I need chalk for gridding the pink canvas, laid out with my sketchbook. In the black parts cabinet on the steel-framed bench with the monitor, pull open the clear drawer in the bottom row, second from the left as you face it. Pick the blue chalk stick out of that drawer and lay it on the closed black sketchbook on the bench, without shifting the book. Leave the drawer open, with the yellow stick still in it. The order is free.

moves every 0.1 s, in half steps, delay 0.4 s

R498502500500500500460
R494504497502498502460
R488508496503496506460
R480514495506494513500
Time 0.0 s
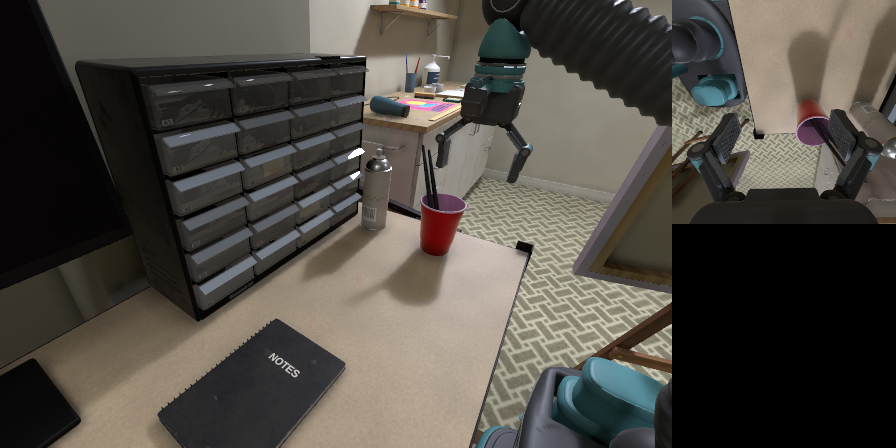C530 R559548373500600500417500556096e620540316

R471520494509492519500
R461526491513490526460
R453528488512488530460
R449530489514488532478
R447532491513488534500
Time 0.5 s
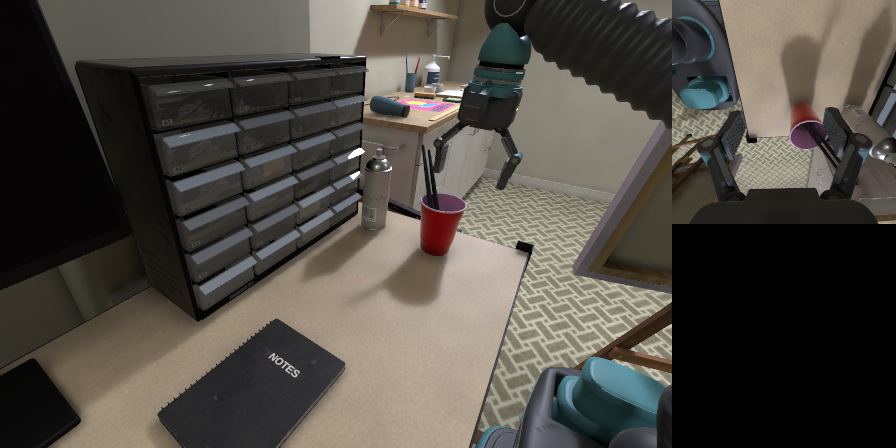C530 R556550372493600503416493553078e622540314

R445534488513490536500
R443534488515492536500
R441534490515494536500
R439534492513494536500
R438538496513496536500
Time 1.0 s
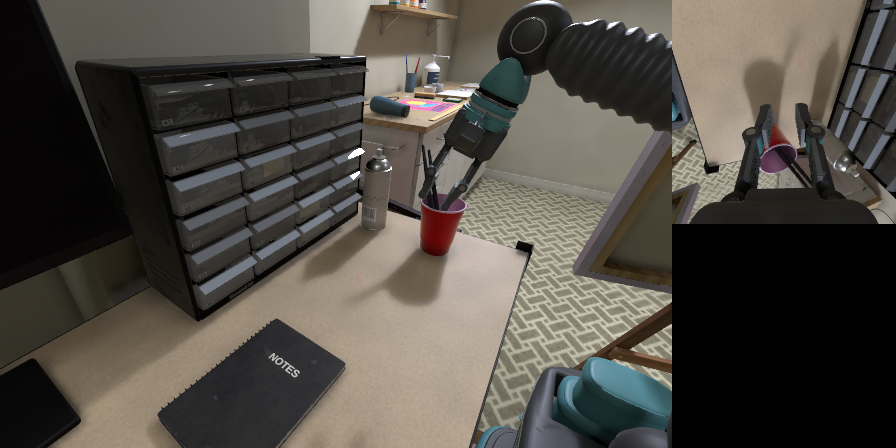C530 R543557370466593512417464542026e631540306

R436540499513500536500
R433540503513502536500
R431540505513502536500
R430542509513506536500
R429544515515510534500
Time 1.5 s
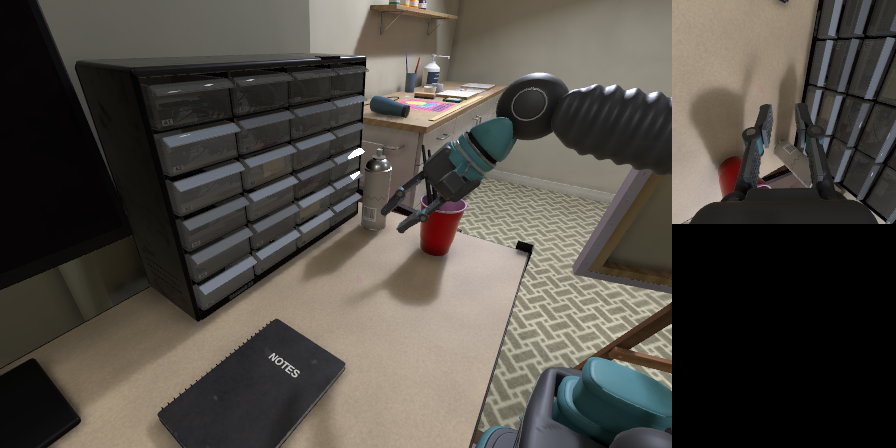C530 R528566368438575521431434531026e640541300

R429546518516512532500
R428548524518516531500
R437540520515514526500
R454528512512510518500
R472520512509508511500
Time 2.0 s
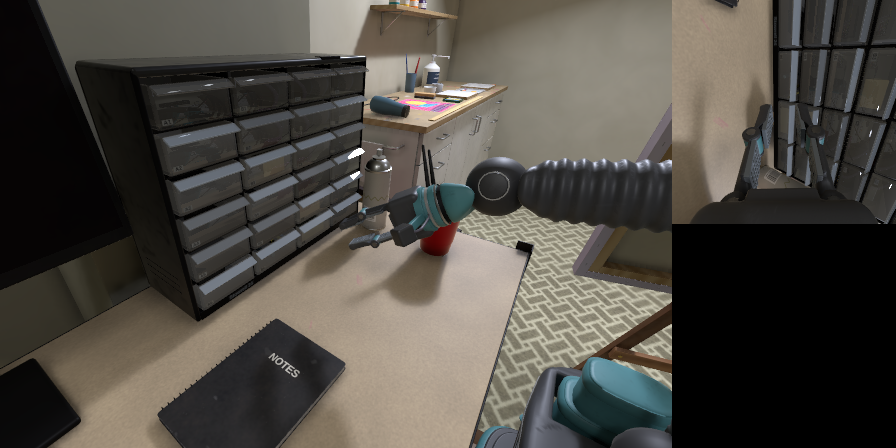C530 R510576370419549533457413524026e640541301

R476520511509510509500
R474520511509510509500
R470522512509510509500
R464524515511510512500
R464526513511512510500
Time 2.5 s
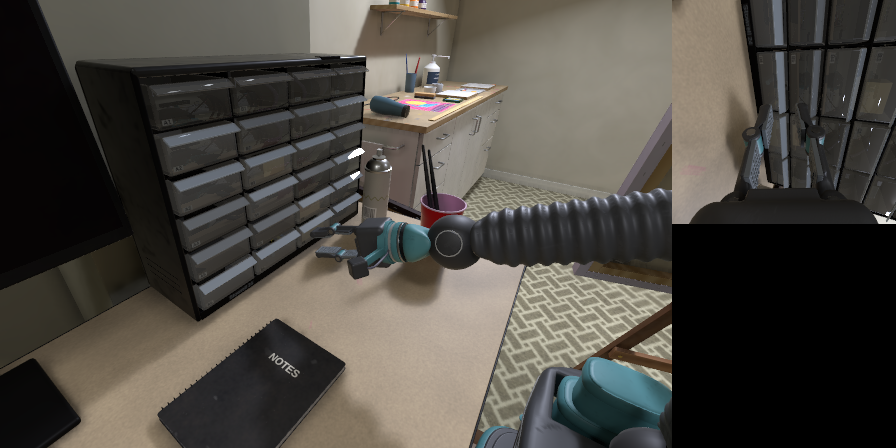C530 R498584375416530546476405518026e630539308

R472522510509510507500
R485512504507506505500
R496504501
hold
hold
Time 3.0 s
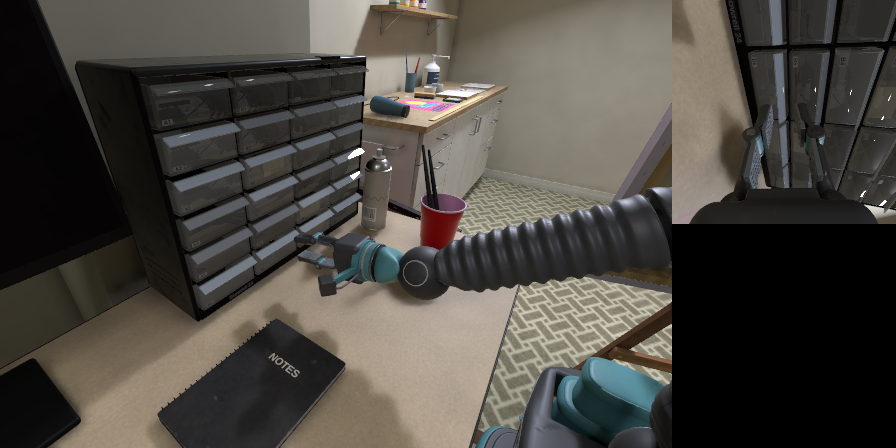C530 R489589378419519556485402511026e619540312

hold
hold
hold
R500504500
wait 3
R491506507
R480512515
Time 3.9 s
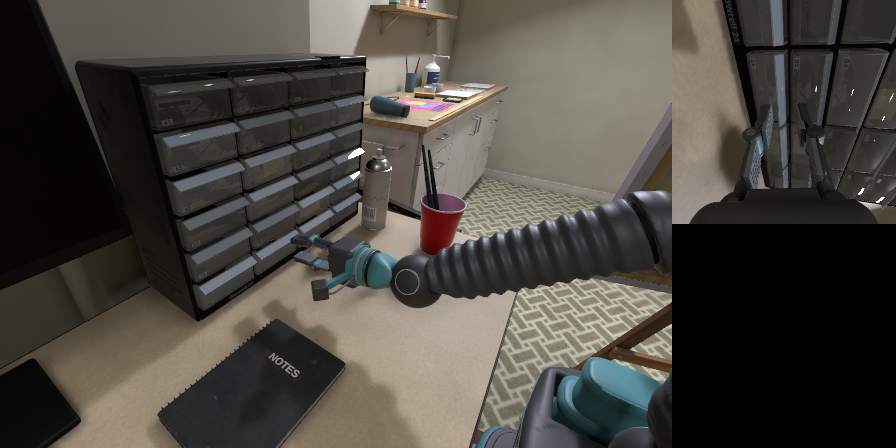C530 R488590378420516558487401509026e616540314

R473516521498500502500
R471514522
R475510517
R482508514
R486506510
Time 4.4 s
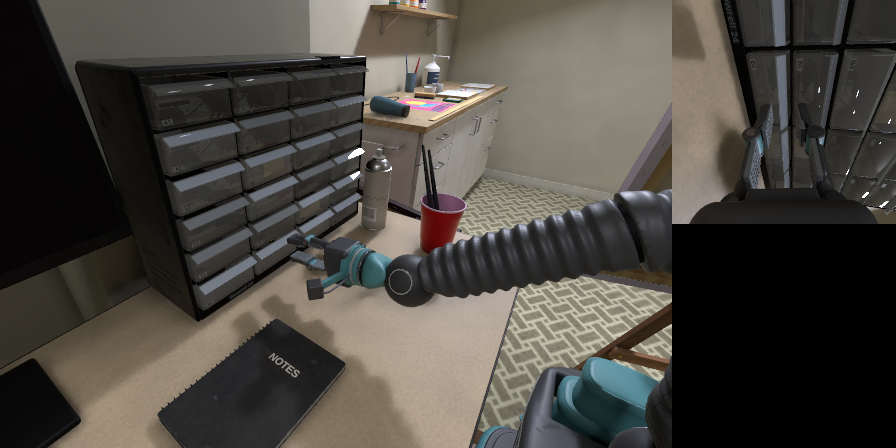C530 R485591381420516558487401509026e613541315

R489504509500500500474
R491502507
R495502503
hold
hold
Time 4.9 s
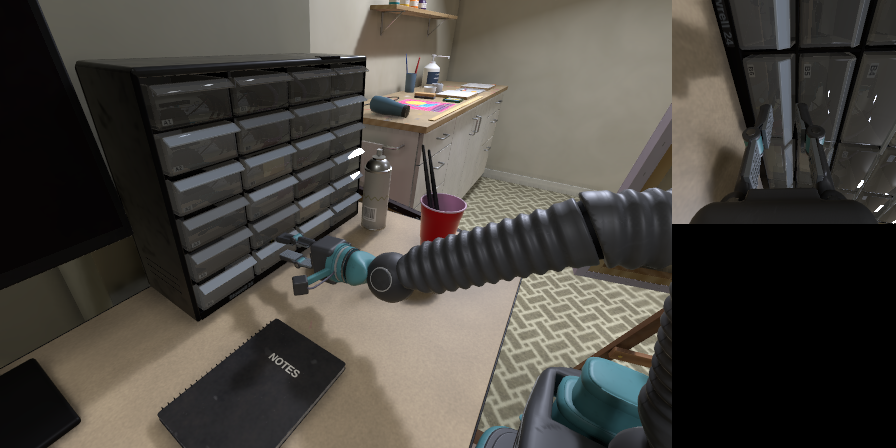C530 R480593385420516558488401510026e606542318

hold
hold
R502502500500500500500
hold
hold
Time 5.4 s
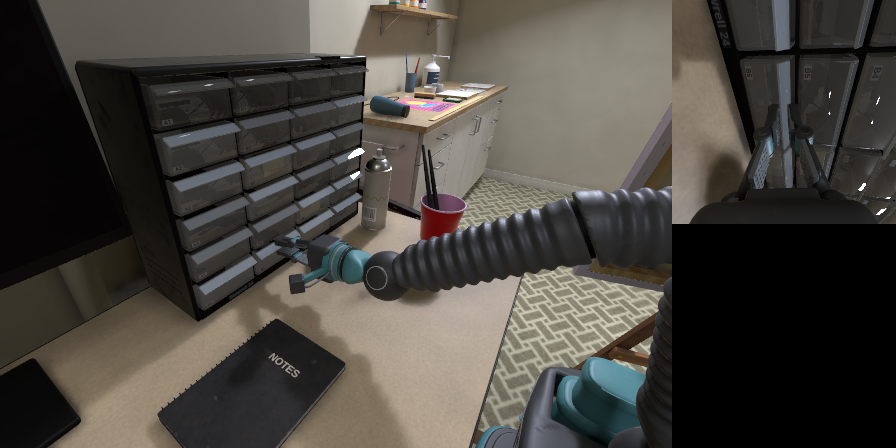C530 R478594386420516558488401510008e605542319

R507502495
R516502488
R529502478
R543502470
R549502466
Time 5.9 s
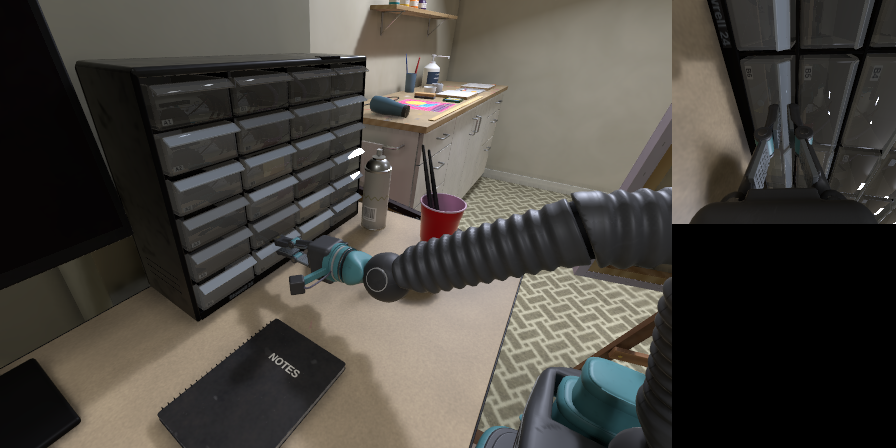C530 R478594386420515558488401509007e604542319

R551502465498502498500
R551502465
R551502465
R549502464
R545502468500502498500
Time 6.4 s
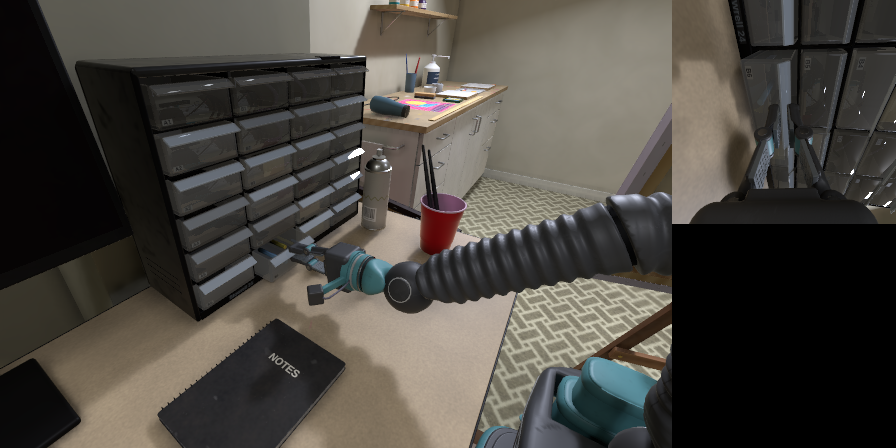C530 R487594379420515558488401509007e612541315

R538502473
R527502479
R516502488500500498519
hold
R502504500
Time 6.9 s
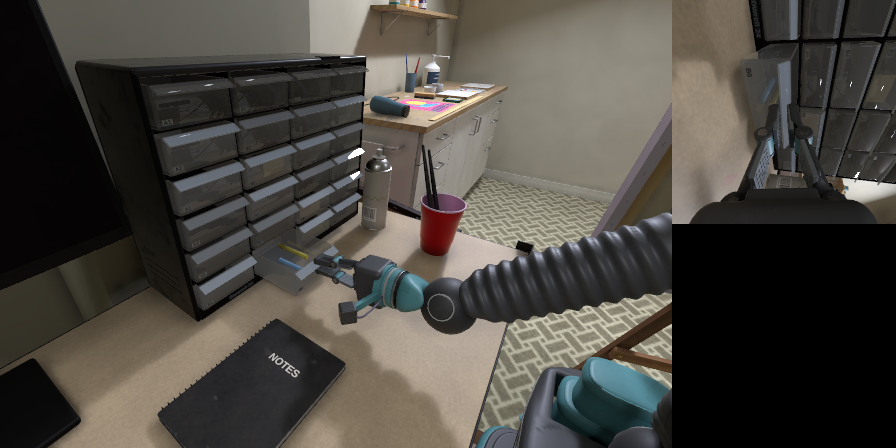C530 R499594371421515559488401509007e625539310

R500504502
hold
hold
R500504502498502500500
hold
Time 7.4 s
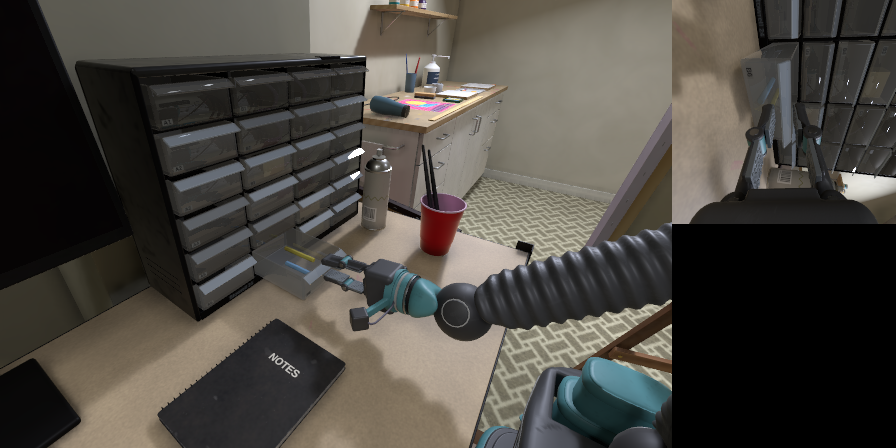C530 R503594368421515559487401509026e629539308

R498502500500500500500
hold
hold
R507504495496498501500
R516502488490496503500
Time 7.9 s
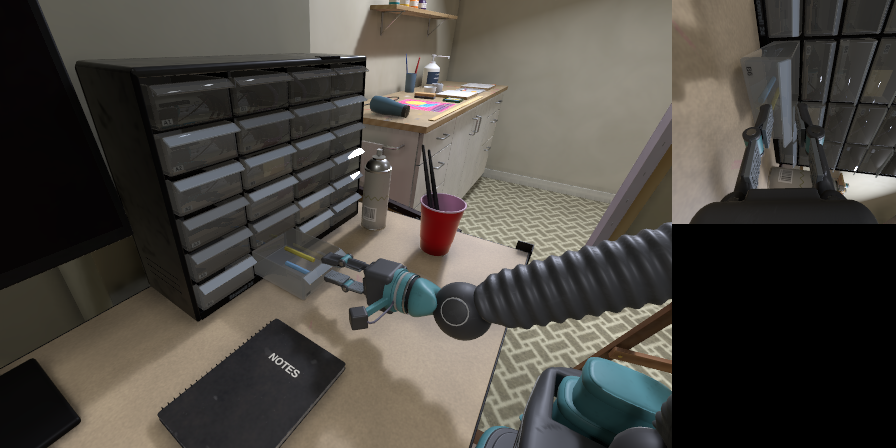C530 R503594368421516560487401510026e629539309

R518492488483496506500
R512484489477494507500
R505478495471494508500
R498474500466494510500
R495470503464494509500
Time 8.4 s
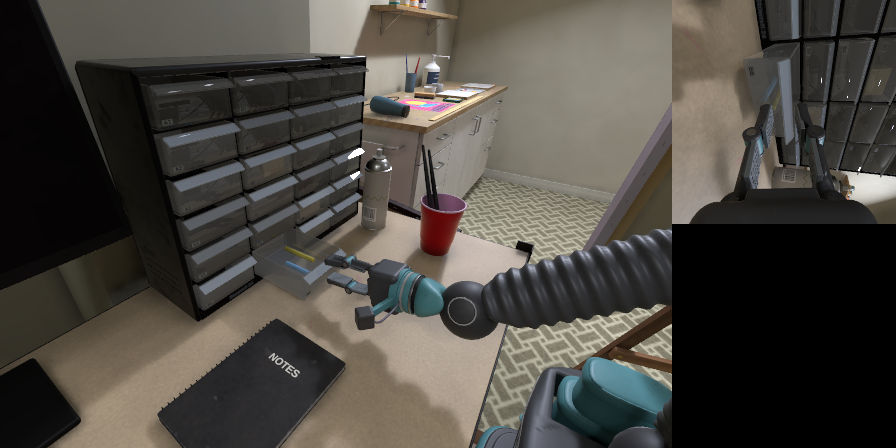C530 R504594367420517558488402513026e632540308

R494470503463496507500
R493472505463498505500
R491476505465498503500
R489484505469498502500
R489492507476500499500
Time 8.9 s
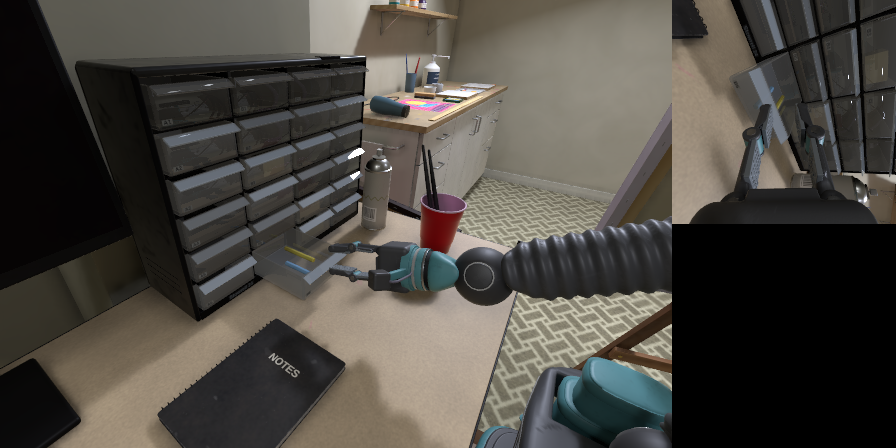C530 R506586366416526547495409541026e639540305

R490496511478502497500
R491498509476504495500
R491500507471504492500
R491502507465506491500
R489502509465506489500
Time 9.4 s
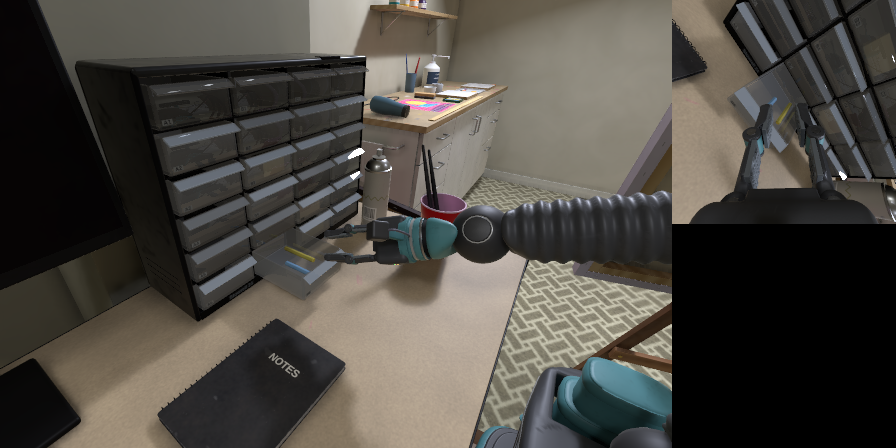C530 R503580367414536537496424565026e638540304

R489504509465508487500
R489504509465510487500
R487506506468512485500
R487506506470514484500
R487508508472516484500
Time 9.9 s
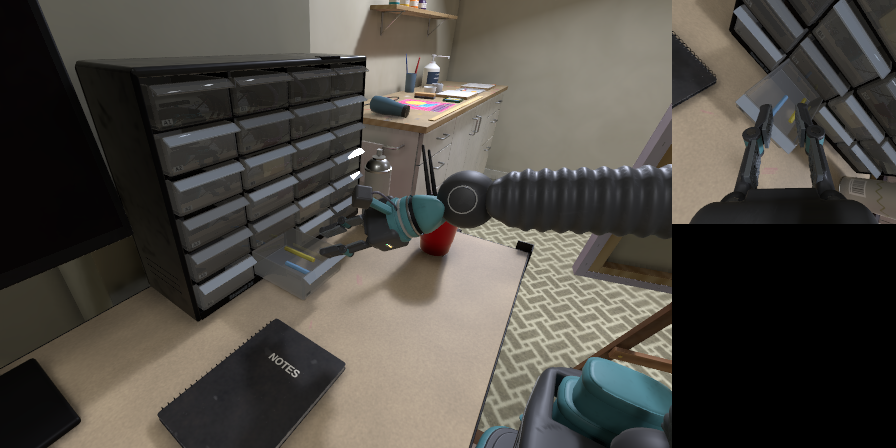C530 R501579368420552529495446584026e633540306

R487508508472516482500
R487508508472518482500
R487508508474520480500
R487510508476520481500
R487510508478522481500
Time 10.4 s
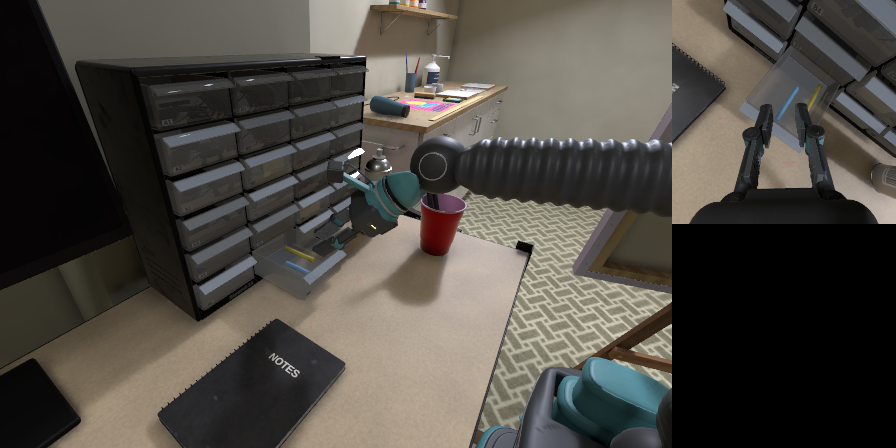C530 R498580371431570521501473596026e624539311

R489508509481524479500
R489508509483524479500
R489508509485526480500
R489508509485528480500
R489506509487528480500
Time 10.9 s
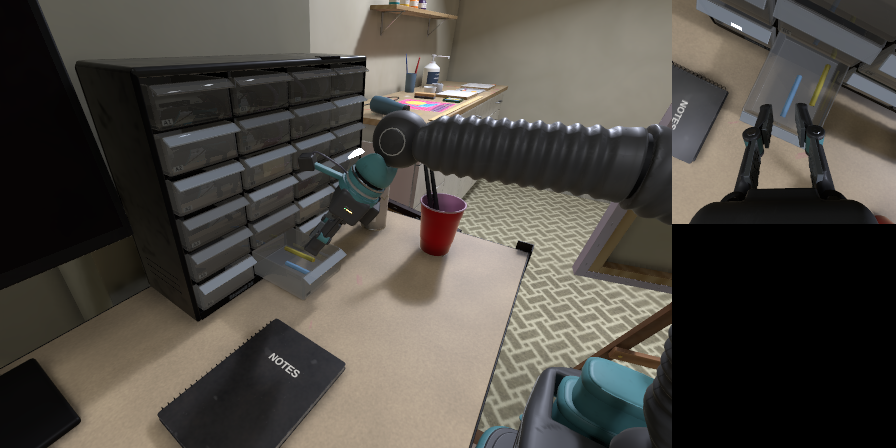C530 R495582373449585515518493598026e611541318

R489508507489528480500
R491508507492528483500
R493506505494526485500
R495504505496520487500
R497504504497514492500
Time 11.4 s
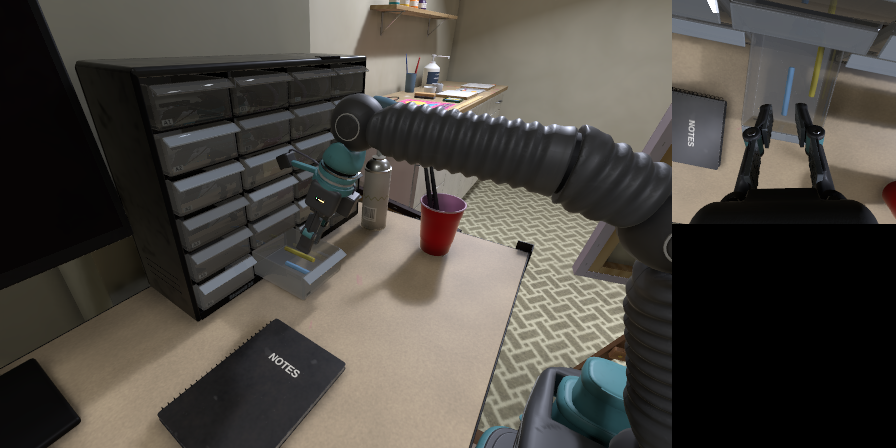C530 R492583376469594512541501591026e596545325

R498502500499508496500
R500500498
hold
hold
R502518498
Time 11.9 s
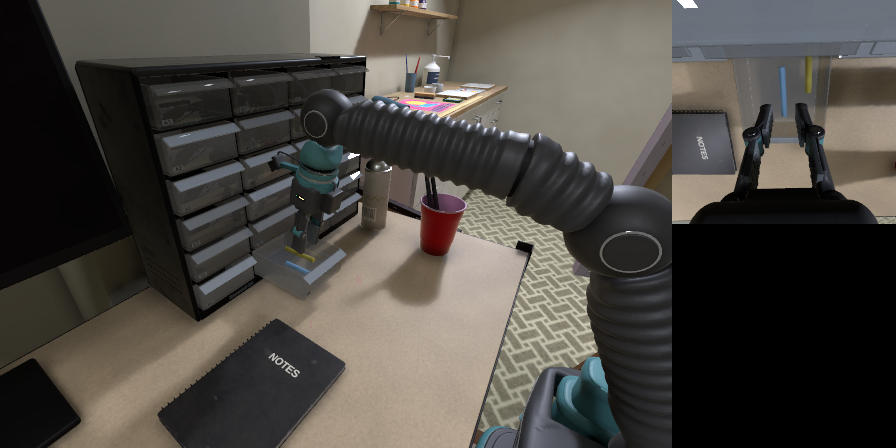C530 R490584378483598512558500582026e586550329

R502534498
R502544498500498500500
R500546500
R500542500500498500500
R498534500
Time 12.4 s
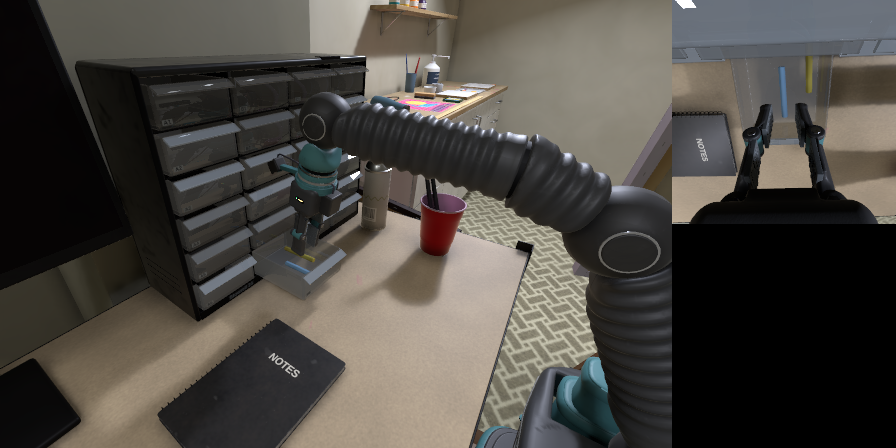C530 R490587378483598512558500581026e585550329

R498526500
R498522502
R500518500
R500512500500500500482
R500506500
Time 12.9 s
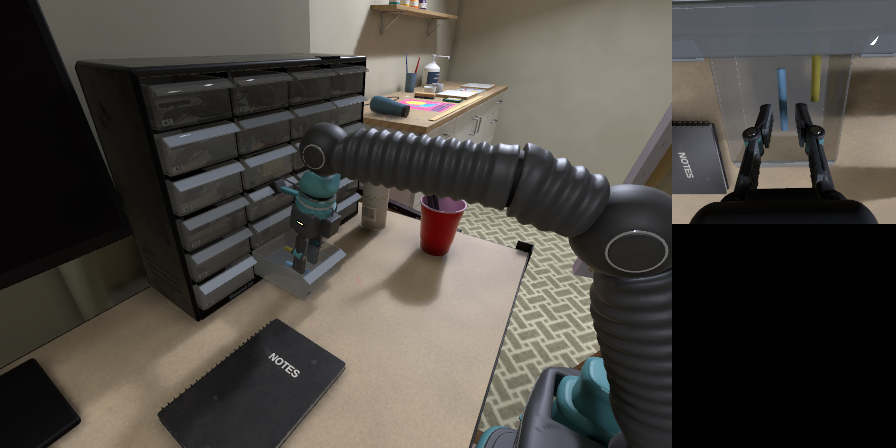C530 R490596378483598512557500582026e586550329

R500504500
hold
hold
hold
hold
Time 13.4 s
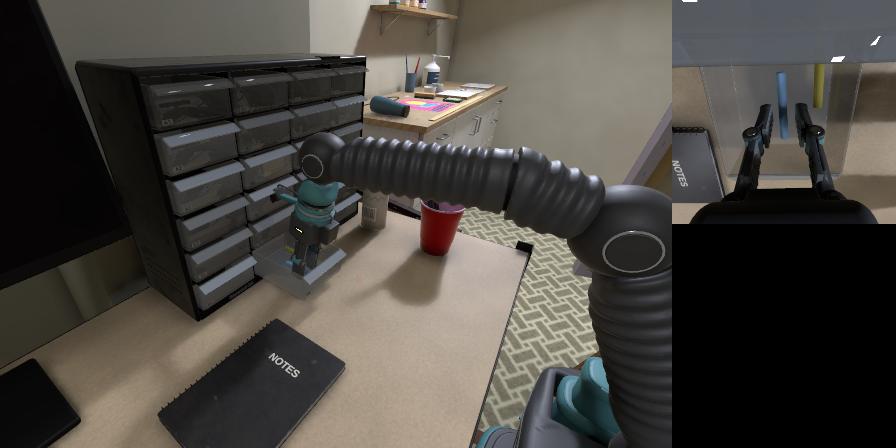C530 R489600378483598512557500582026e586550329

hold
R502502498500500500497
hold
R500502498500500500505
hold
R500490498
R502472498
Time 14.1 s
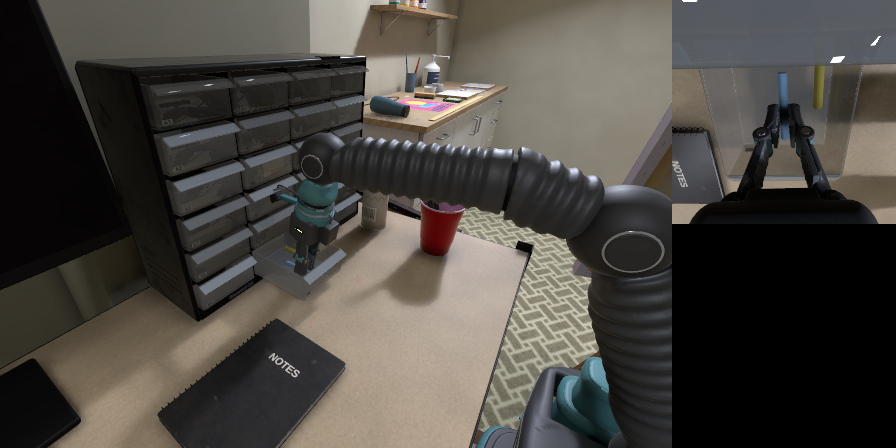C530 R489600378483598512557500582009e586550329

R502450498
R502430498
R498428484
R494440457
R492466428
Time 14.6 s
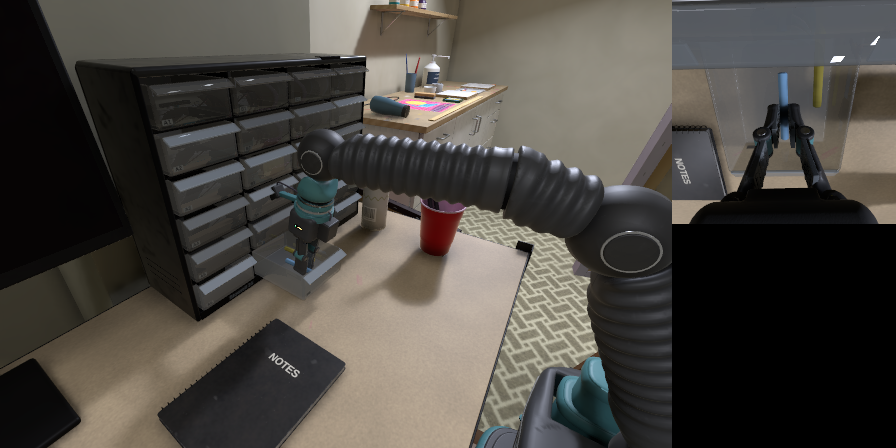C530 R489597378483598512557500582009e586550329

R489492406
R486510395
R484516393
R484514393
R484514393
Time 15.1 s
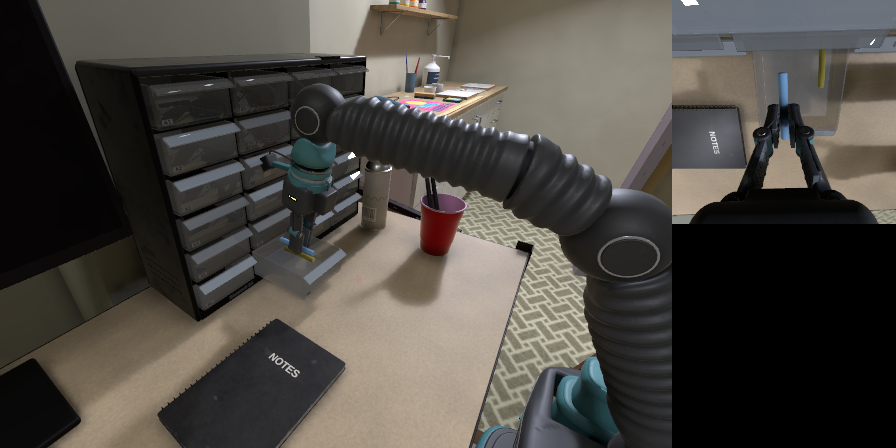C530 R488582370483598512557500582009e584550327

R486516393
R486518395
R487522401
R488532410
R491538434
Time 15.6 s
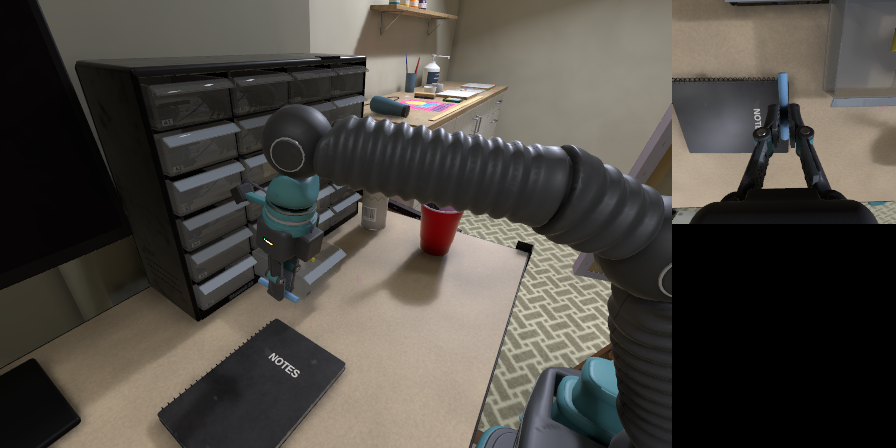C530 R484584345484598512557499582009e586548317

R496540469
R501530496
hold
R504502501500500502500
hold
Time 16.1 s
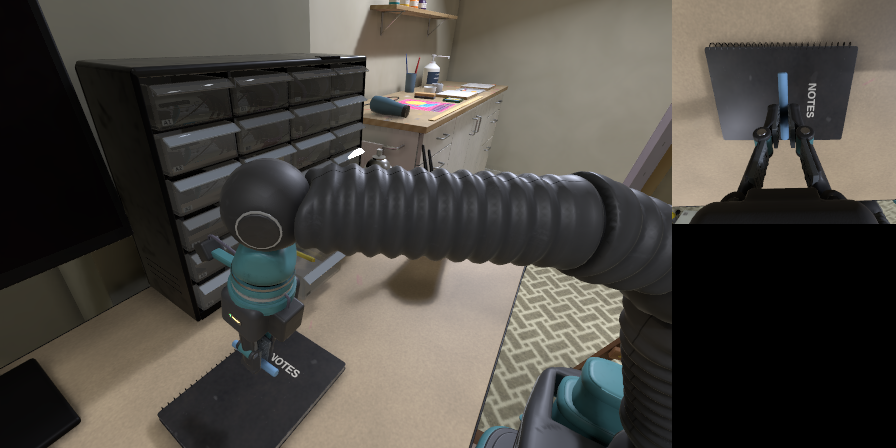C530 R480591319484598512557499582009e585548310

hold
R502514500
R502526500
R502528500
R502522500
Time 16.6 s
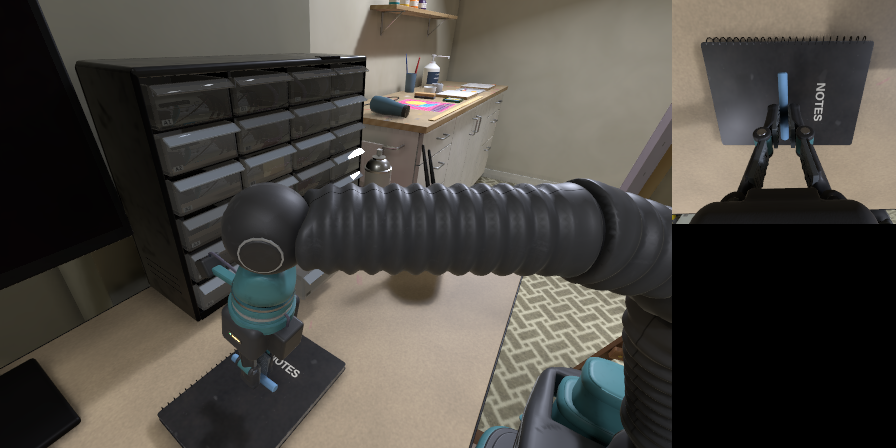C530 R479595317483598512557500582009e586548309

R502518500
R502516500500500500525
R502512500
hold
hold
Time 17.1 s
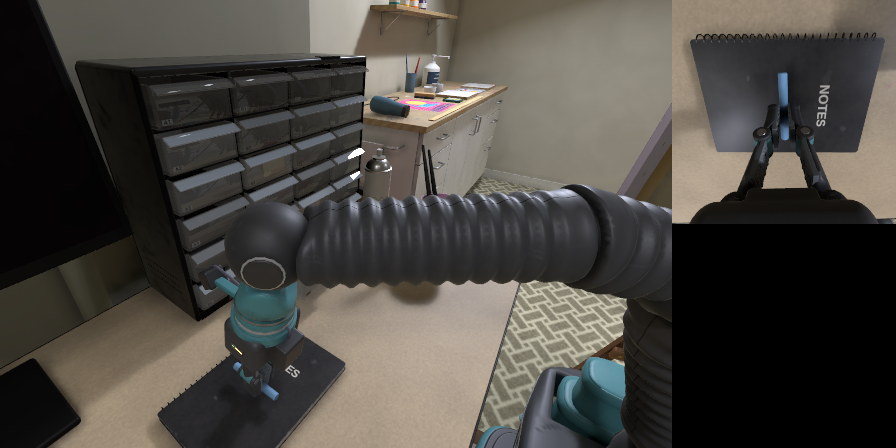C530 R479600317483598512557500582009e586548309

hold
hold
hold
hold
hold
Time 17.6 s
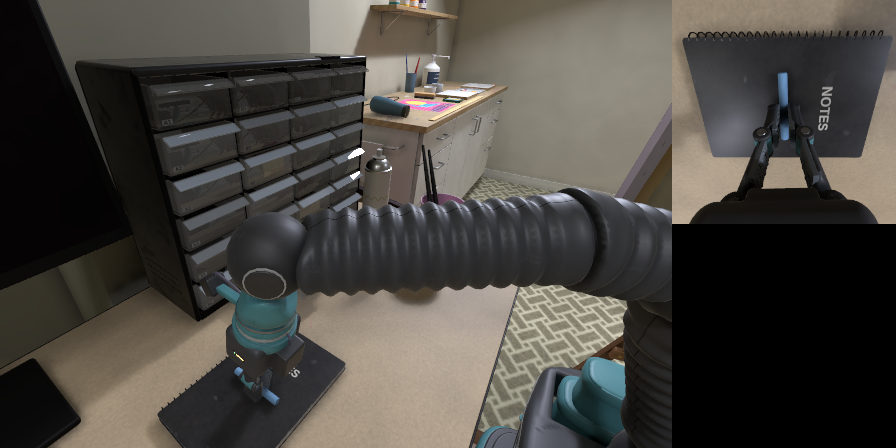C530 R479603317483598512557500582009e586548309

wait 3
R504500499
hold
hold
R502500500
hold
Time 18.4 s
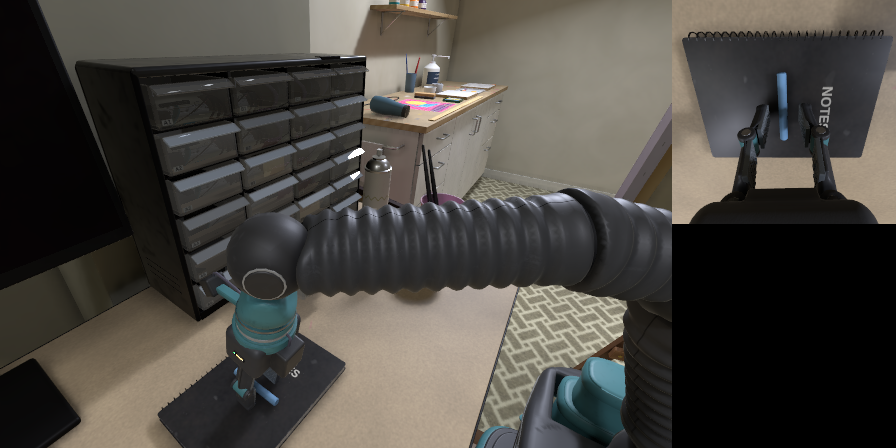C530 R479603317483598512557500582034e586548309

R502498500
R502482500
R504460499500500500540
R509432495500500500540
R514412490500500500540
R518406488500500500540
R517412490500500500540
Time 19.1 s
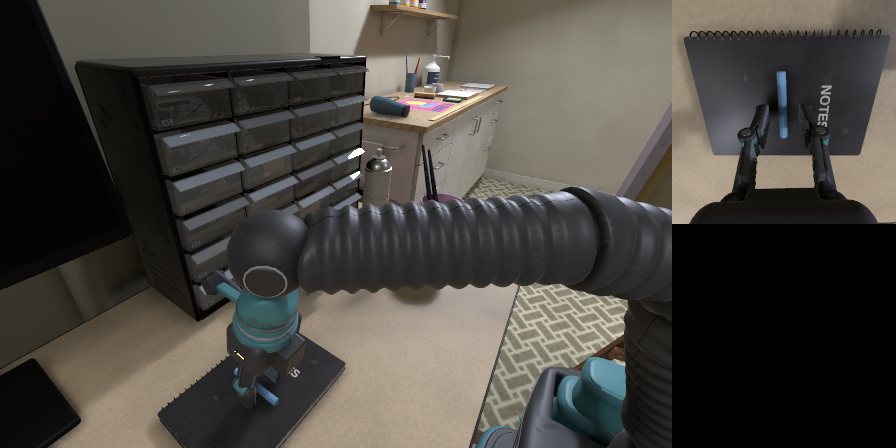C530 R480602317483598512557500582034e586548309

R513432494500500500539
R509456495
R506480497
hold
hold
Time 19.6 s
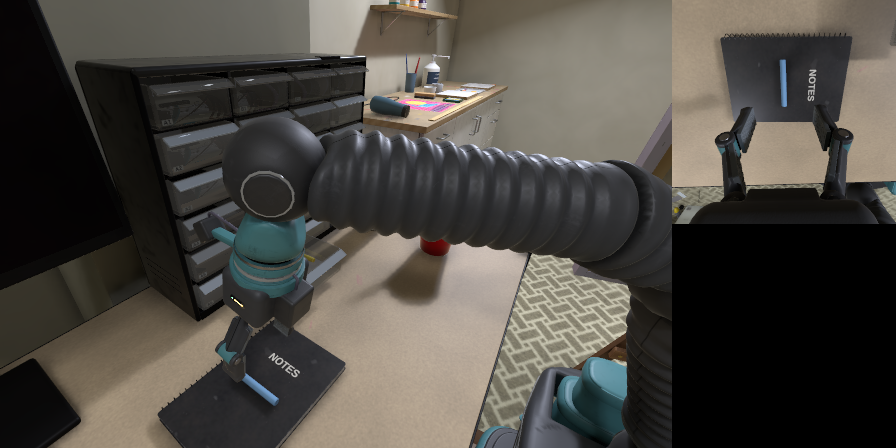C530 R483579315483598512557500582074e586548309

hold
hold
hold
hold
hold
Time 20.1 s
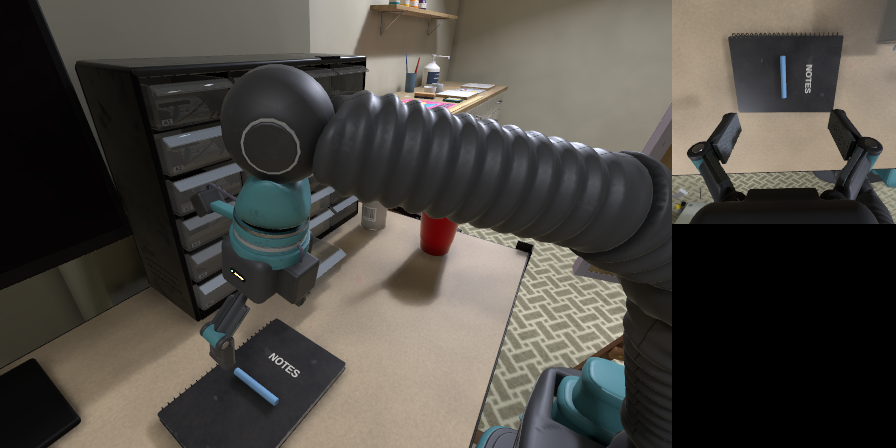C530 R484573314483598512557500582096e585548309

hold
hold
hold
hold
hold
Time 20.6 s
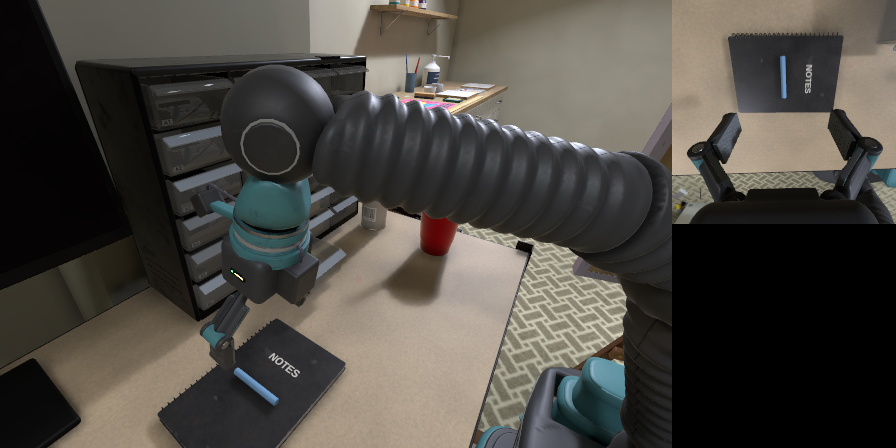C530 R484573314483598512557500582096e585548309

hold
hold
hold
hold
hold
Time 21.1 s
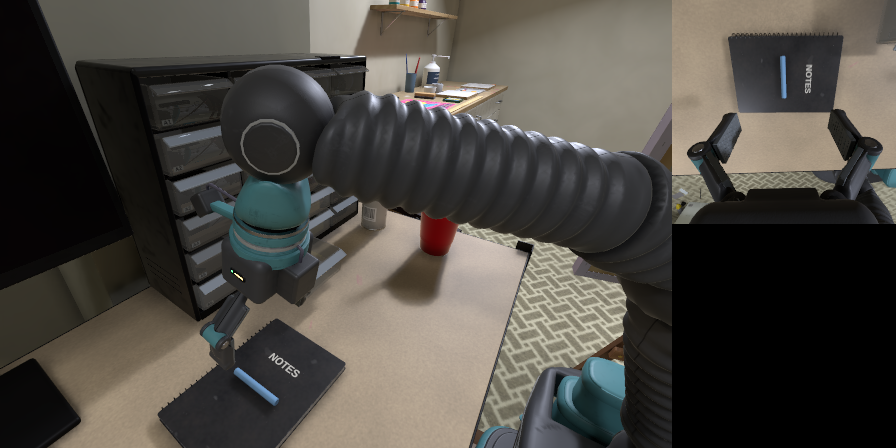C530 R484573314483598512557500582096e585548309

done
